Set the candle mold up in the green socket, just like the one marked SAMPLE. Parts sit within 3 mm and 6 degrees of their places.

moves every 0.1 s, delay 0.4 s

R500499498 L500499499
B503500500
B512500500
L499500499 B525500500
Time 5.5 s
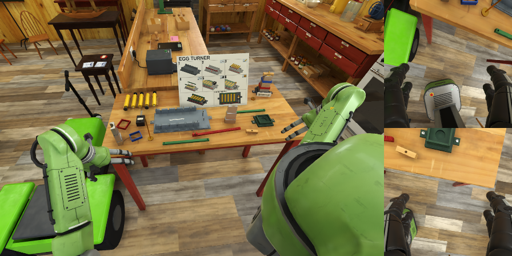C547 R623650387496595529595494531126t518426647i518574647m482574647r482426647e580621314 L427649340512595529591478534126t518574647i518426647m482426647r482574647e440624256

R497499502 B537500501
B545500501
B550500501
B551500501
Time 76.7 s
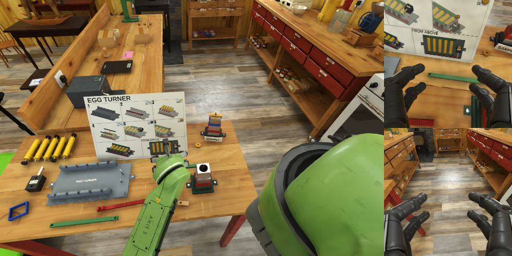C548 R638651370495542590600500506069t518457646i518543646m482543646r482458646e573639281 L480651348486573567598499522080t518548647i518452647m482452646r482547646e461624236

B476508500
hold
hold
hold
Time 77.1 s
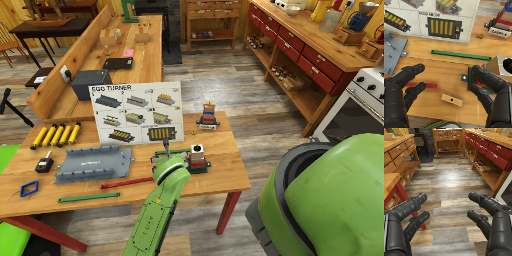C547 R638650372495541591600500505069t518457646i518543646m482543646r482458646e572640287 L480650350486572568598499522080t518548647i518452647m482452646r482547646e460625242

hold
hold
hold
hold
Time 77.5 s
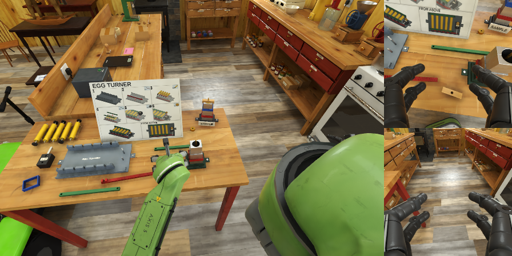C547 R638651372495542591600500506069t518457646i518543646m482543646r482458646e573640282 L480651350486573567598499522080t518548647i518452647m482452646r482547646e461624238

hold
hold
hold
L491500498t500498500i500501500m500502500r500498500
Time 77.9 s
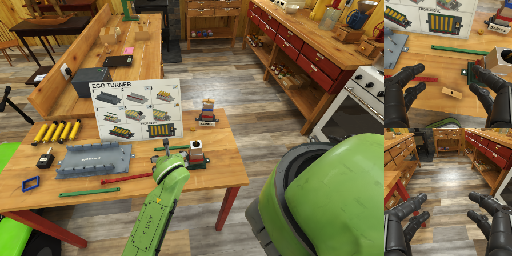C547 R638650371495542591600500505069t518457646i518543646m482543646r482458646e573640283 L480650349486573567598499522080t518548647i518452647m482452646r482547646e461624238

L482500497501499500500t500496500i500504500m500505500r500495500
L470502496501498500500t500489499i500515499m500515499r500485499
L460503496501497500500t500498500i500503500m500504500r500496500
L451504495501497501500t500502500i500497500m500497500r500503500
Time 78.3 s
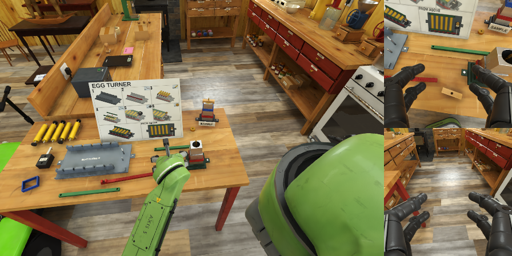C547 R638651371495542591600500506069t518457646i518543646m482543646r482458646e573640282 L480651349486573567598499522080t518548647i518452647m482452646r482547646e461624237

L446503496501497501500r500507501
L444503495501497501500i500497500
L445503495502496501500
L445504495502496501500
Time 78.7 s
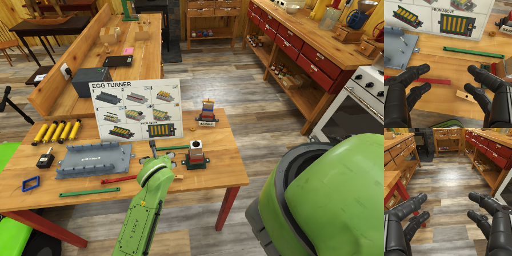C547 R638651371495542591600500506069t518457646i518543646m482543646r482458646e573640282 L467652348484572567597499524066t518542646i518460647m482460646r482539646e458626235

L444503495502496501500
L444503495501497501500
L444503495501497501500
L444503495501496501500
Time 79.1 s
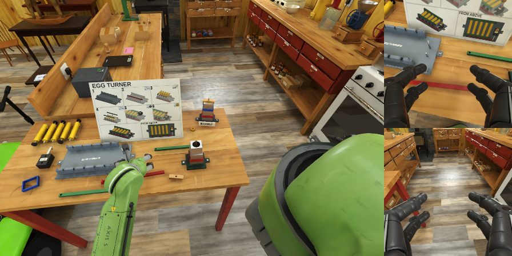C547 R638651371495542591600500506069t518457646i518543646m482543646r482458646e573640282 L444653347480571568596499529073t518544646i518456647m482455646r482545647e453627230

L445504495501496501500
L445504495502496501500
L445503495502496501500
L444503494501496501500
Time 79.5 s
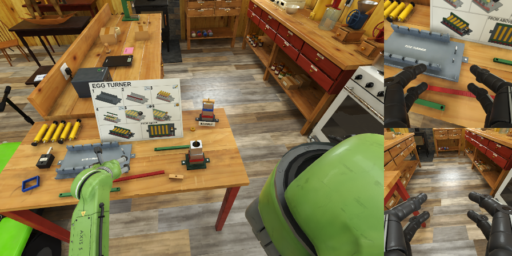C547 R638651371495542591600500506069t518457646i518543646m482543646r482458646e573640282 L421655345477570568595500532073t518544646i518456647m482455646r482545647e450628229

L444503494501497501500
L445503495501497501500
L445504495502496501500
L445503495502496501500
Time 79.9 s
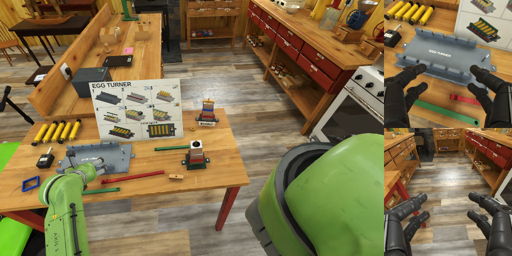C547 R638651371495542591600500506069t518457646i518543646m482543646r482458646e573640282 L398657344473568568593500537073t518545646i518456647m482455646r482545647e446628231

L444503494501496501500
L445503494501496501500
L445503495501496501500
L445504495501497501500
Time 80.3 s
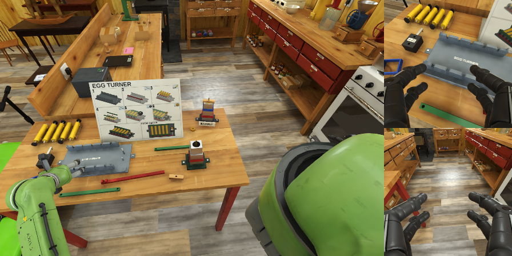C547 R638651371495542591600500506069t518457646i518543646m482543646r482458646e573640282 L375658342470567568591499541073t518545646i518456647m482455646r482545647e439628236

L446504495502497501500
L452508495
L459511496501498501500
L472512497
